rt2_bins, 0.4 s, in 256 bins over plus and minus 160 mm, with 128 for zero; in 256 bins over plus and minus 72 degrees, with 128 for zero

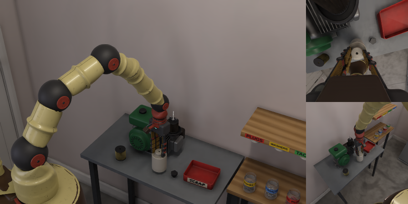R 651 -40 131, -1 1 -100, -1 -100 -1, 39. Camera -454 -1113 1483, 58 58 -57, 70 -71 -1

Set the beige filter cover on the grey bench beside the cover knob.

0 127 128 113 127 128 128 198
